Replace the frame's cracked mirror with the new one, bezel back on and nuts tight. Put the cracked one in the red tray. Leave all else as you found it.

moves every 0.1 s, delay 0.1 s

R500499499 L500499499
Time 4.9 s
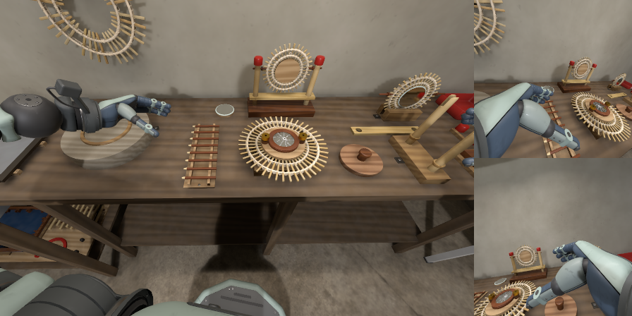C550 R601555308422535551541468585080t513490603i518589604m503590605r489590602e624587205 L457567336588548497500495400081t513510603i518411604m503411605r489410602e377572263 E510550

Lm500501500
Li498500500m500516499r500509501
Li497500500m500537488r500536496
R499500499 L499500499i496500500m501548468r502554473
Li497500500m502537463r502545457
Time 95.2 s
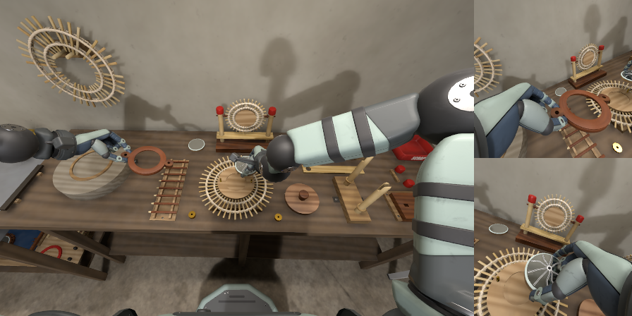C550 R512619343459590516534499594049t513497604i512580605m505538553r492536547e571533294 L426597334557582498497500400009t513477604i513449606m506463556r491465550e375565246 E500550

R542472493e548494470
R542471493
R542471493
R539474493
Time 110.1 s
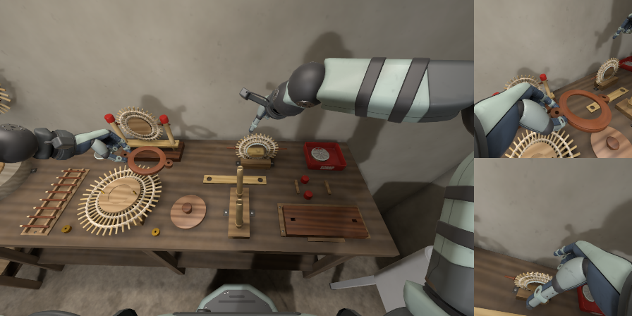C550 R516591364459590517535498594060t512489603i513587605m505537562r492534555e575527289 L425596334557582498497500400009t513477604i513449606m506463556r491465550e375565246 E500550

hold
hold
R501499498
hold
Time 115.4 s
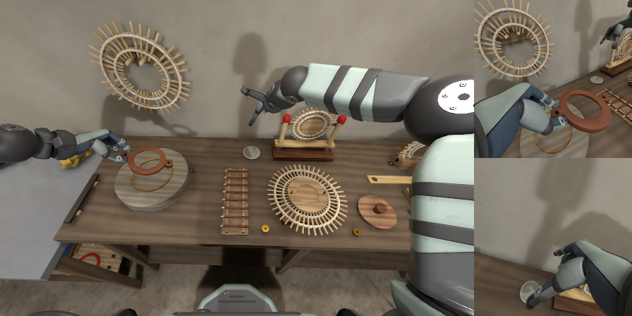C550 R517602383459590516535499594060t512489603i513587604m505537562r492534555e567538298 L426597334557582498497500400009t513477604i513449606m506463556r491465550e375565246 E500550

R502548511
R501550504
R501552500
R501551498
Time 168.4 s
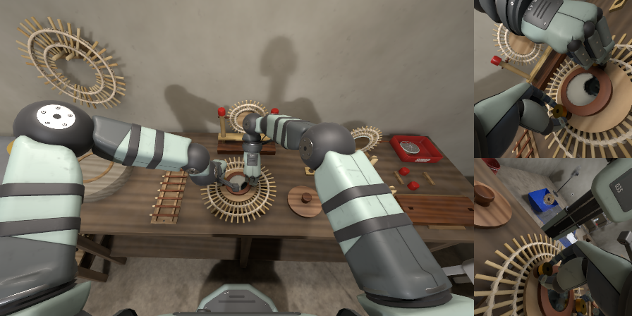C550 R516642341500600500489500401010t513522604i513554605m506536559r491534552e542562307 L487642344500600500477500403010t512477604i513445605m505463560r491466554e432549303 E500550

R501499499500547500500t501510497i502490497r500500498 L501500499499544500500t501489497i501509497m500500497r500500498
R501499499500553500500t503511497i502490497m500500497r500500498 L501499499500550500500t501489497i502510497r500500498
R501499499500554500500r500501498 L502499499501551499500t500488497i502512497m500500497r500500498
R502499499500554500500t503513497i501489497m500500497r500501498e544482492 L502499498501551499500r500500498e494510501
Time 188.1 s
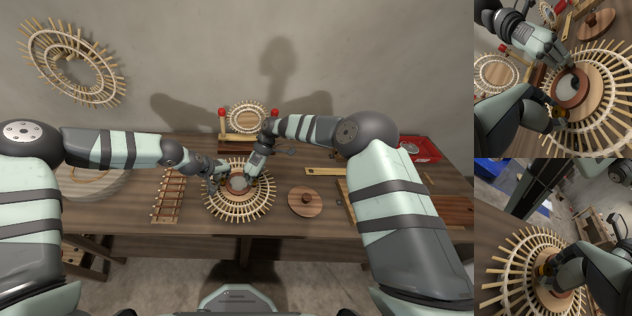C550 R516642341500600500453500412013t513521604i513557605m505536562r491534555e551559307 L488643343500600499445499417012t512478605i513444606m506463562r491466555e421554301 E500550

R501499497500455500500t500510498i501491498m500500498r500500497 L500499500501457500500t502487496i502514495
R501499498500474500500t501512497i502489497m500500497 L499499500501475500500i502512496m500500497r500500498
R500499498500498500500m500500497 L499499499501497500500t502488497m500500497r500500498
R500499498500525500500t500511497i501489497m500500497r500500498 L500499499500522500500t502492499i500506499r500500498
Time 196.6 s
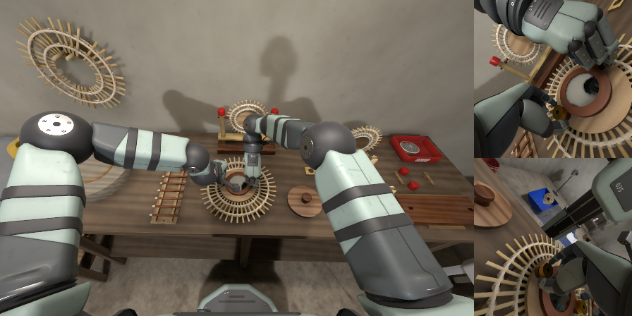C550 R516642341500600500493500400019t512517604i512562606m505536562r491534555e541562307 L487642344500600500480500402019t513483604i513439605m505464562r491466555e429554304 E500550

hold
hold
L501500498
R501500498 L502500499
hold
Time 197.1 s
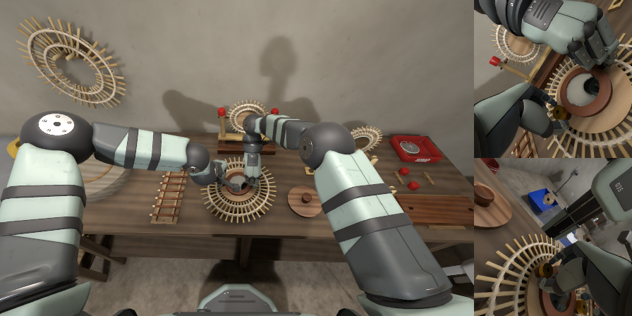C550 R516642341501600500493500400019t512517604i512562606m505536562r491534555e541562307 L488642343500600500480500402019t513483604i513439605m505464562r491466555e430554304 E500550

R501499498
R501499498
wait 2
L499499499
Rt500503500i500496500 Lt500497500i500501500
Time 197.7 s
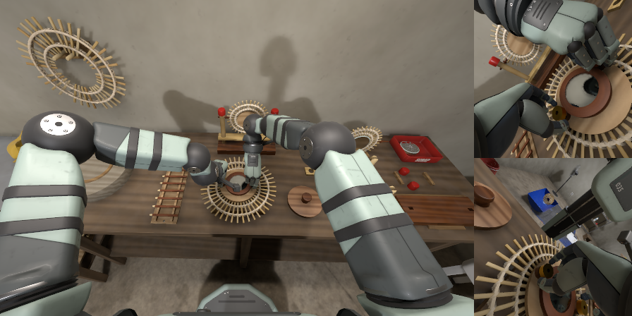C550 R516642341501600500493500400019t512517604i512562606m505536562r491534555e541562307 L488642344500600500480500402019t513483604i513439605m505464562r491466555e430555304 E500550

Rt500505500i500494500 Lt500496500i500503500
Ri500494500 Lt500496500
R501499498t500501500i500494500 Lt500496500i500503500
Rt500499500i500494500 Lt500501500i500503500
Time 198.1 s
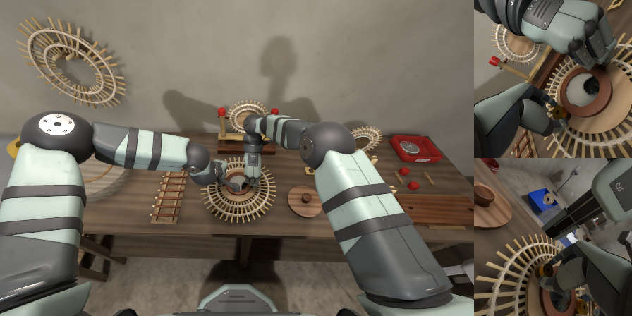C550 R516642341501600500493500400013t512520604i513556606m506536562r491534555e541562306 L488642344500600500480500402015t513480604i513441605m505464562r491466555e430554304 E500550

Ri501493500 Li500503500
Rt501508499i501493498 Li500503500
Rt502515496i502488495m500500498r500500498 L500500499i500503500
Rt502520494i503484493m500500497 Li500503500
Ri503483493r500500497 Li500503500
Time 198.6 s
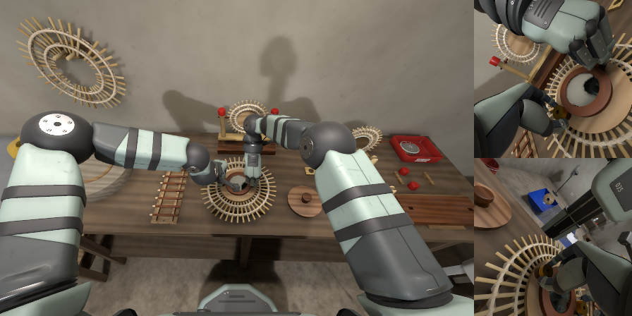C550 R516642341501600500493500400012t512520604i513553606m506536562r491534555e541562307 L488642344500600500480500402015t513481604i513445605m505464562r491466555e430554304 E500550

Rt502519495i503482494m500500497 Li500503500
Ri503481493m500500497r500500498 Li500504500
Rt501513497i502487496r500500498 Lt500494499i500505498
Rt501509498i502491497m500500497r500500498 Lt501487497i501512496m500500498r500500498
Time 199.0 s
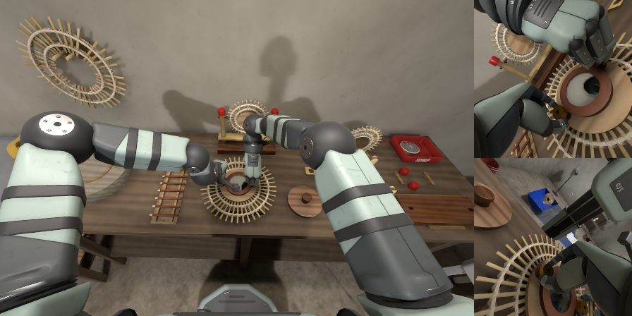C550 R516642341501600500493500400010t513522604i513553605m506536557r491534552e541562306 L487642344500600500480500402013t513481604i513447606m505464562r491466555e430554304 E500550

Rr500500498 Lt502480495i503518493m500500497
Rm500500498r500501498 Lr500500497
R501499498500507500500m500500498r500501498 L501499499500507500500i503518493m500500497
R501500498500522500500 L501499498500522500500t501482495r500500498
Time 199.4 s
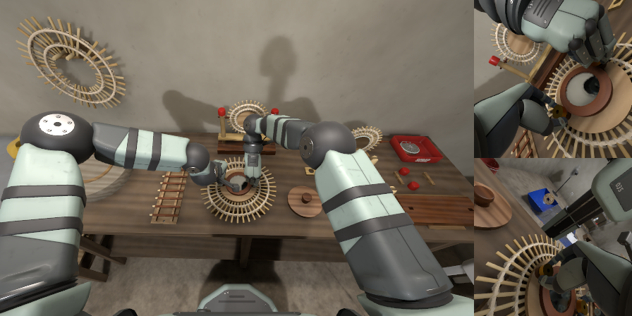C550 R516642341501600500492500400011t513521604i513554605m506536555r491534549e541562306 L488642344500600500479500402010t513478604i513448605m505464559r491466553e430555304 E500550

R501500499500535501500 L502499498500534500500m500500497r500500498e467508491
R501499499500540501500m500501499r500501498 L502499498500539500500r500500498
R501499499500535500500t503510498 L502499499500535499500
R501499499500525500500t504509498 L502499498500526499500m500500498r500499498
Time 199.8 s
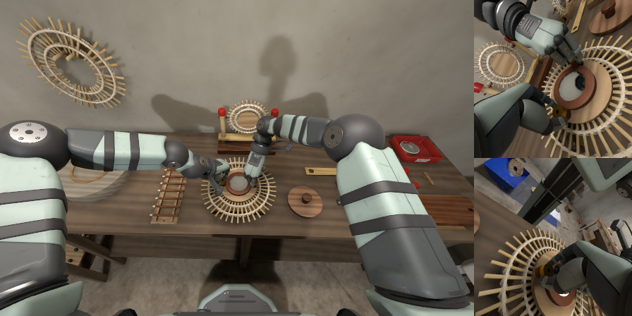C550 R517642341500600500446500416011t511522604i514553605m506537553r491535548e551558307 L488643344500600500437500422010t513478604i513448605m505464556r491466550e419557301 E500550

R501499499500516500500i500491498 L501499498500517500500
R501499498501513500500 L501499498500514500500
R501499498501513500500 L501499498500513500500m500499498r500499498
R501499498500513501500 L501499498500513500500
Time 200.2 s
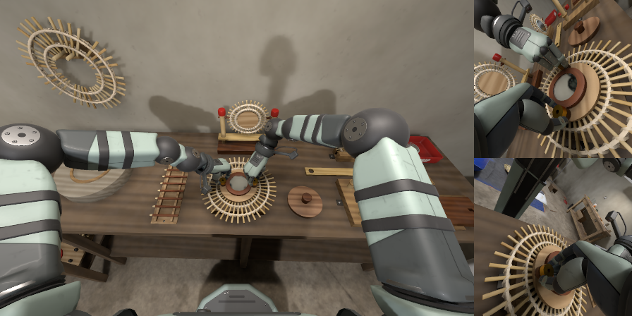C550 R516642341501600500427501432011t511522604i513554606m506537553r491536547e558555306 L488643343500600500419500441010t514478604i513448605m505464555r491465549e416557299 E500550

R501499499500513501500e515501499 L502500498500513500500
R501500499500513500500 L501500498500514500500
R501499499500513500500 L501499498500514500500t498482494r500499499
R501499499500514500500t504510498i502490497 L501499498500513500500
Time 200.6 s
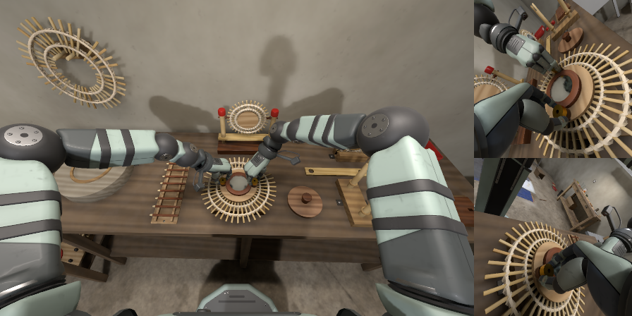C550 R516642341500600500415500447011t512522604i513553606m506537553r491536547e564553305 L488643344500600500409500458010t515478604i513448605m505463553r491464547e416557300 E500550

R501499499501514500500t504512497i502488496 L501500498500513500500
R501499499501513500500t504514496i502486495 L502500497500514500500
R501499498500499500500t504515495i502484494 L501499499500499500500
L500499499
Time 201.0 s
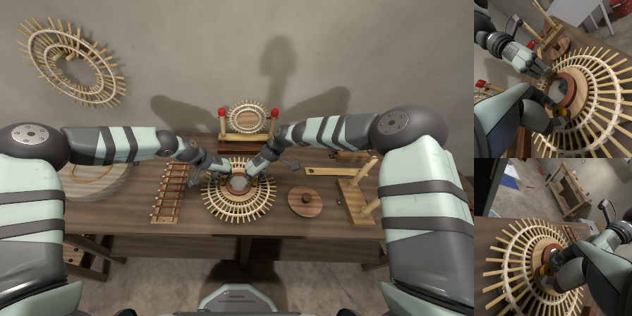C550 R516642341500600500408500460010t512523604i513553605m506537553r491536547e567551304 L488643344500600500404500471011t515478604i513448605m505463553r491464546e418557300 E500550

R500499499500497500500t504515496
hold
hold
R501499498500509500500t503514497i502486496 L501499498500509500500
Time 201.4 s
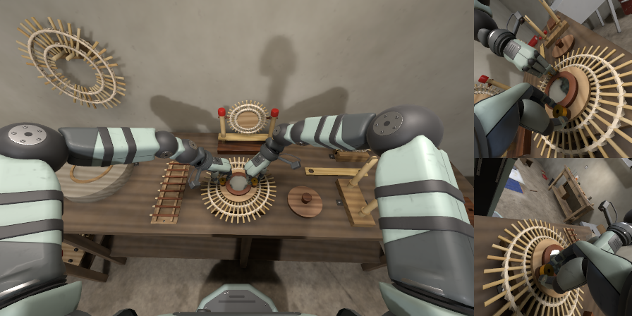C550 R516642341500600500409500458010t513523604i513553605m506537553r491536547e567552304 L488643344500600500405500468010t514478604i513448605m505463553r491464546e417557300 E500550

R502499498500517500500t503508498i501491498 L501499498500518500500t497482494
R502499499501521500500t503510498 L502499498500521500500
R501500499501521500500t504511497i502488496 L502500497500521500500
R501499499500521501500t504513497i502485495 L502500496500522500500
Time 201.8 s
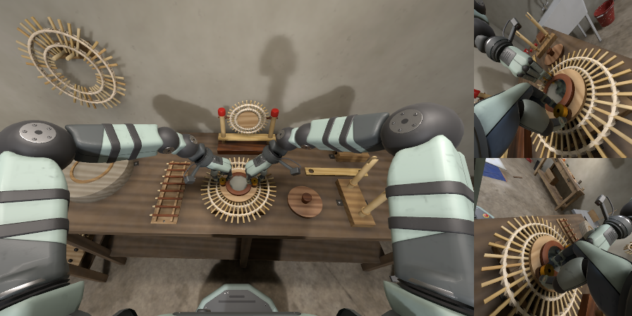C551 R517642341500600500402500480010t512523604i513554606m506537553r491536547e571550302 L488643344500600500400500490009t512477604i513448605m505463553r491464546e420557301 E500550

R501499499500522501500t505515496i503483494 L502500495500522500500
R502500499500522500500t505517495i503482493 L502500495499522500500
R502499499500520500500t505519494i503480492 L502500494499521500500
R502499499500513500500i503480492 L501500494499514500500
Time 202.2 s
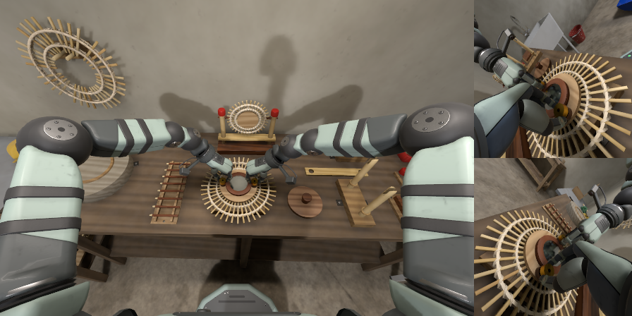C551 R516642341500600500401500514009t511523604i513553605m506537553r491536547e578548299 L489642344500600501403500524009t513477604i513448605m505463553r491464546e428557304 E500550

Rt506518494
hold
hold
L500499498500500500500
hold
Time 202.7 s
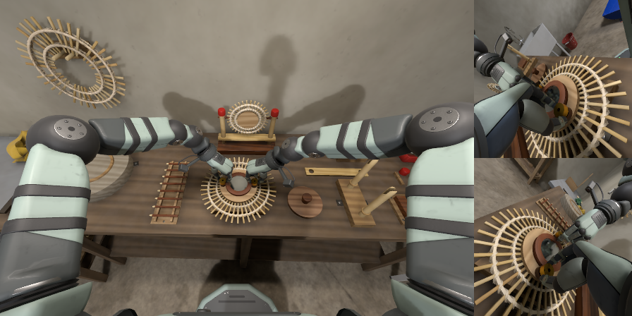C551 R516642341499600500402499518009t511524604i515553606m506537553r491536547e578548299 L489642344500600501404500529009t513477604i513448605m505463553r491464546e429557304 E500550

hold
Rt507518494 Lt497485495
L500499498500500500500
hold
Li504519492
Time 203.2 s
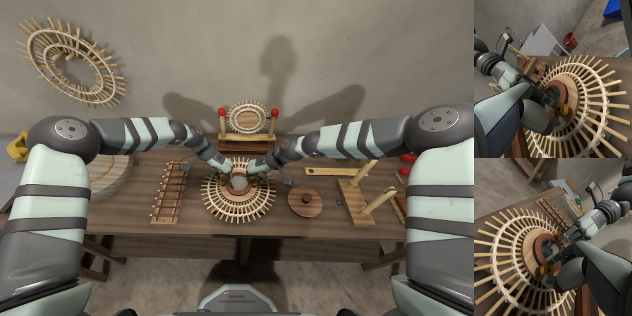C551 R516642341499600500402499518009t511524604i515554606m506537553r491536547e578548299 L488642344501600501404500528008t513476603i513448605m505463553r491464546e429557304 E500550

Lt500485496i504520492
R501500498 L499499497t504489497i503519492
Rt508517494 Lt506489497i500517493
Lt507490497i503516494
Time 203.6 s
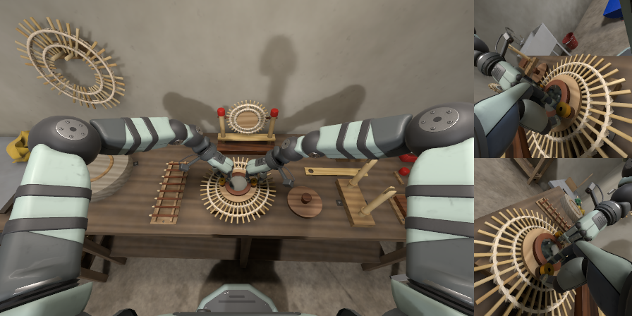C551 R516642341499600500402499518009t512525604i515554606m506537553r491536547e578548299 L489642345501600501404501529000t507467601i514453604m505463553r491464546e429557304 E500550

Lt507490497
Rt506513496i501484494
R501500498500499499500t502504499i500494499 L497500493t507496499i502509496m500500502r500501502
Rt500499500i500501500 L497501491499499501500t506507502i500495500m500500503r500501504
R501500498500498499500 L497501491499498502500t506515503i499486501m500501507r500503506
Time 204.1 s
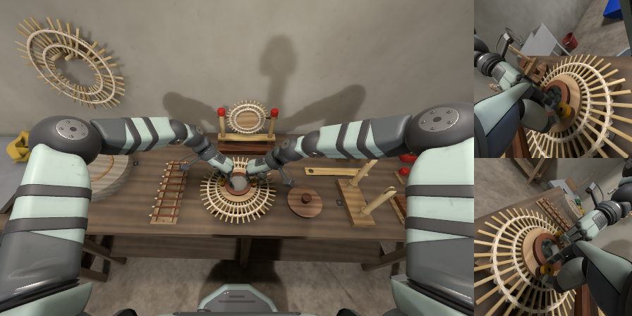C551 R516642341499600500402499518009t512524604i515556606m506537553r491536547e577548299 L489642344501600502404501529000t507467601i514453605m505463554r491464547e429557304 E500550

Rt500499500 Lt507515503i499485501m500501505r500501505
R500500497501498500500t500498500i500499500 L498500494499498501500t510515502i499487500m500500503r500500505
R500499498500498500500t500496500i500501499 Lt509508501i500495500m500500502r500500504
R500500499t500494500i500505499m500499503r500499502 L500500500500498500500t503502500i500499500m500500503
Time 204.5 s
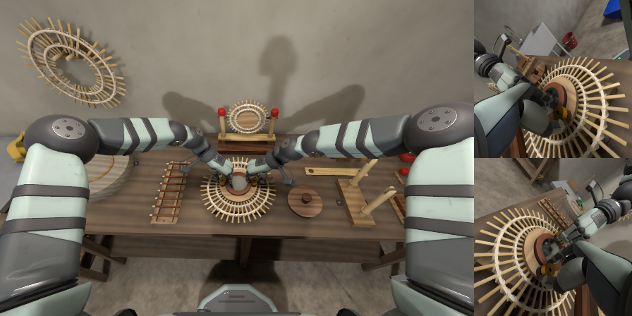C550 R517642341500600500401500516012t512523604i515557606m506537553r491536547e578548300 L489642343500600500404500527019t512483604i513439605m505464559r491466553e429556304 E500550

Rt501495501i499506499m500499506r500498505 Lt499498500i500501500
Ri498504500m500499506r500498507 Lt497497500
Ri499501500m500500505 Li500501500
Ri499499500m499500504r500500504
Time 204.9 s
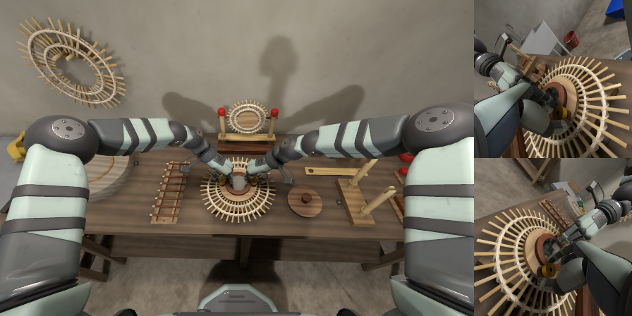C550 R517643341500600500401500515019t512517604i514563605m506536558r491534551e577548300 L488643343500600500403500526021t514484605i513438605m505464562r491466556e428557304 E500550

hold
Rm500500502
R499498499 L499499499
hold
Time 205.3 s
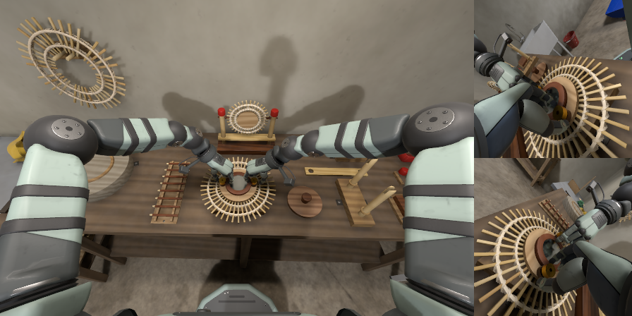C550 R516642341500600500401500515019t512517605i513562605m505536562r491534555e577548300 L488643343500600500403500525020t513483605i513438605m505464562r491466556e428557304 E500550

R499499499
hold
hold
R500499499501477500500
R500499498501454500500
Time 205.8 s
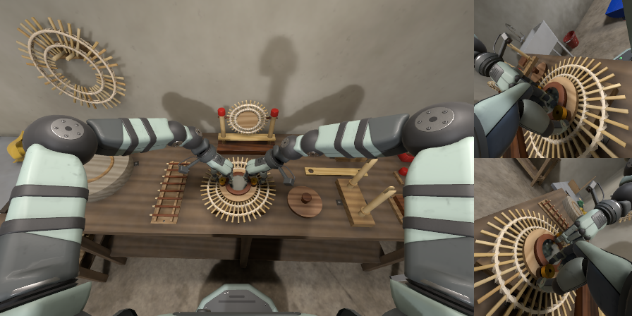C550 R516642341500600500401500515019t512517605i513562605m506536562r491534555e577548300 L488643343500600500403500525020t513483605i513438605m505464562r491466556e428557304 E500550

R499499499500444500500
R499500499500447500500
R499499498500466500500
R500499497500487499500
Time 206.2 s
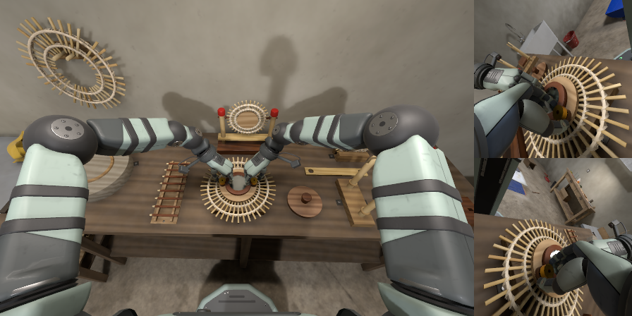C550 R516642341499600501415500447019t512517605i513562605m506536562r491534555e563553305 L488643343500600500403500525020t513483605i513438605m505464562r491466556e428557304 E500550

R502499497
R502499498500500500500
hold
hold
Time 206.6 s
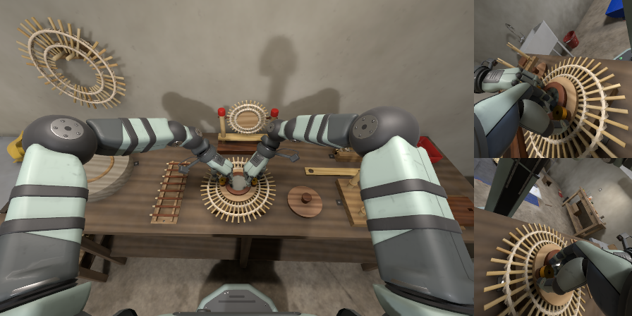C550 R516642341500600501422500437019t512517605i513562605m506536562r491534555e560554306 L488642343500600500403500525020t513483605i513438605m505464562r491466556e428556304 E500550

hold
R499499499t500503500i500499500
Rt500506500i500495500
hold
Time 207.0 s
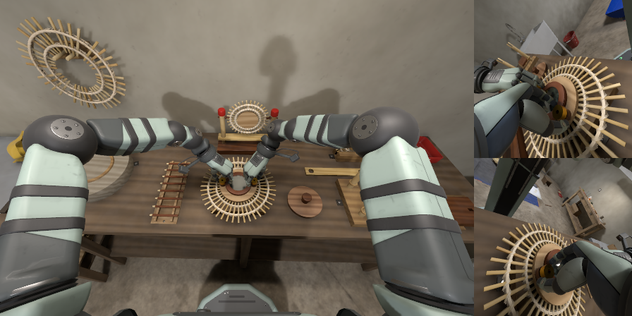C550 R516642341500600500422500437019t513517605i513562605m506536562r491534555e561554305 L488643343500600500403500525020t513483605i513438605m505464562r491466556e428557304 E500550

Rt500506500i500495500
Rt500500499i500495500
Ri500495500
Ri500495500
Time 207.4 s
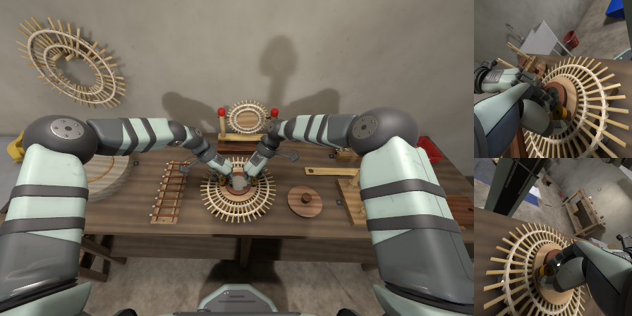C550 R516642341500600500422500437013t512520605i513555605m506536562r491534555e560554305 L488643343500600500403500525020t513483605i513438605m505464562r491466556e428557304 E500550

Ri500495500
Rt501505500i501496499
Rt501513497i501490496m500500498r500500499
Rt502520495i503483493m500500497r500500497
Rt502521494i503482493
R501499499500503500500i503482493m500500497
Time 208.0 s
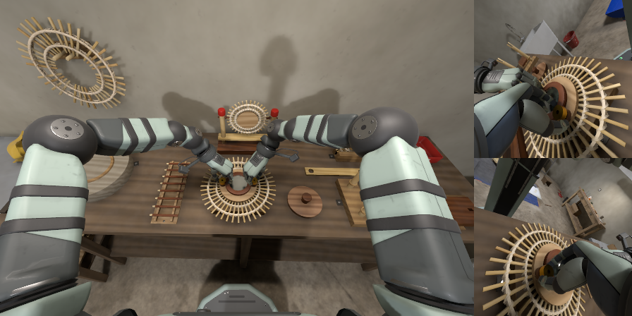C550 R516642341500600500422500437010t512521604i513552605m506536560r491534553e560554305 L488643343500600500403500525020t513483605i513438605m505464562r491466556e428557304 E500550

R501499499500517500500m500500497r500500498
R501499499500532500500r500500498
R501499499500539500500m500500497r500500498
R501499499500539500500t506520494r500501498e529493491
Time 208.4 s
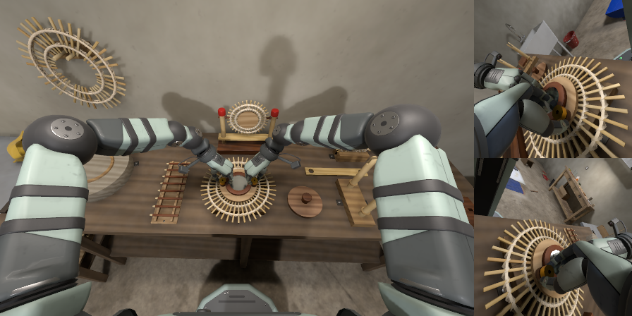C550 R516642341500600500407500463009t508522604i513552605m506536557r491534551e566552304 L488643343500600500403500525020t513483605i513438605m505464562r491466556e428557304 E500550

R501499500500530500500t509520494m500500497r500501498
R500500499500492500500
R500500500t512520494m500501498r500501498
hold
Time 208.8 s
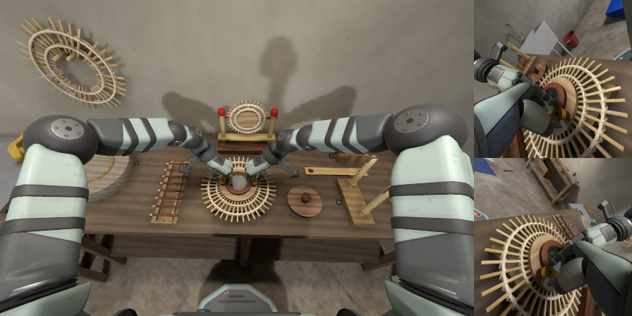C550 R516642341500600500402500478009t508522604i513552605m506537554r491535549e572550302 L488642343500600500403500525020t513483605i513438605m505464562r491466556e428557305 E500550

hold
hold
R500499499500509500500
R500499499501517500500
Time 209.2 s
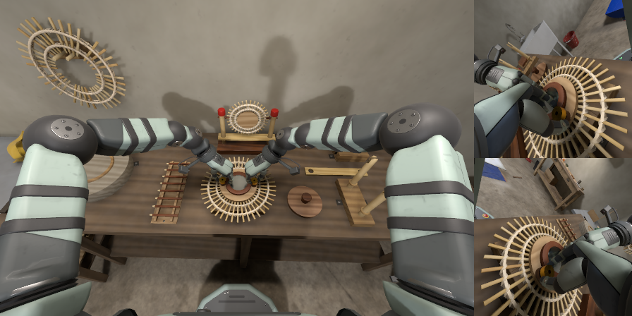C550 R516642341500600500403500477010t509522604i513552605m506538553r491536547e570550303 L488643343500600500403500525020t513483605i513438605m505464562r491466556e428557304 E500550

R500499500501521500500
R501499500500522501500t511520493
R501499500500522501500
R501499501501522500500
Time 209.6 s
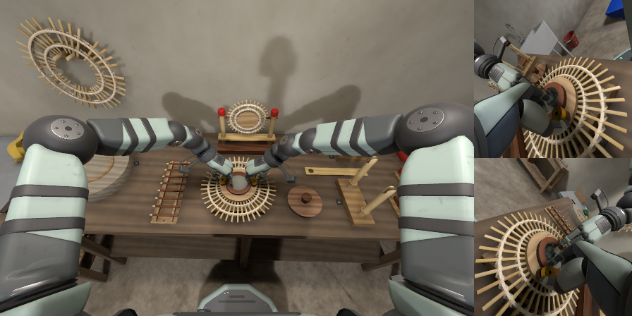C550 R516642341499600500401500511008t514524604i513551605m506537553r491536547e576548301 L488642343500600500403500525020t513483605i513438605m505464562r491466556e428557305 E500550

R501499503501522500500t504517494
R502499503501521500500
R503499504501514500500t497510497i503484493
hold
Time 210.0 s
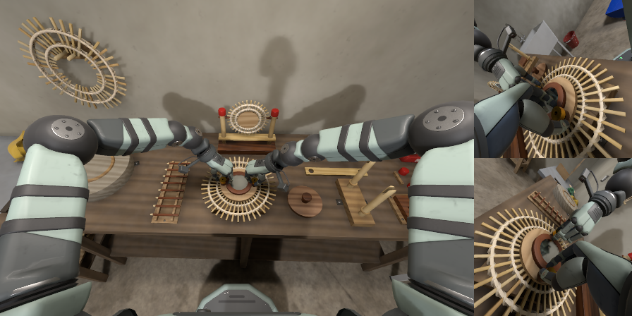C550 R516642341499600500406499535000t519530602i513549604m506537553r491536547e579547300 L488642344500600500403500525020t513483605i513438605m505464562r491466556e429557305 E500550

Rt495509498
Rt495506498i502485494
R502500499500500500500t495506498
Rt495506498i503484494
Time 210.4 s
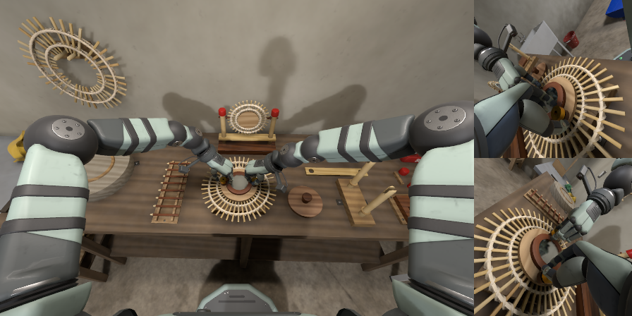C550 R515642341499600500407499537000t519537601i514546604m506537553r491536547e579547299 L489642344500600500403500525020t513483605i513438605m505464562r491466556e429557305 E500550

Rt496507498
Ri503486494
Rt497506498r500501500
R506499503t496501499i502492496m500500501r500500501
R508499505501499499500t495489502i499506500m500499504r500499504
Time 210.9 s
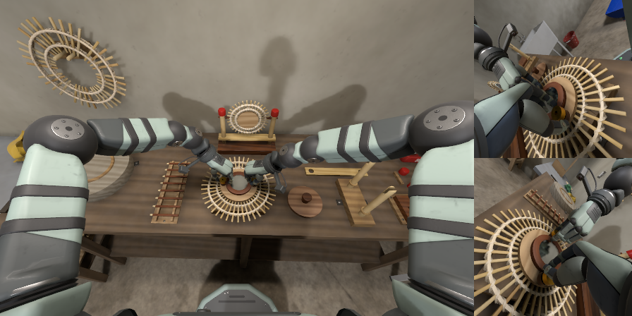C550 R515642340499600499407499537000t518539600i514542604m506537553r491536547e579547299 L488643343500600500403500525020t513483605i513438605m505464562r491466556e429557305 E500550

R509499505t495478503i498518502m499499508r501498506
R508499504501499499500t494475504i498520502m499500505r500499505
Rt492475504i498518502m500500503r500499505
R506501502500498499500t488474504i499508501m500500502
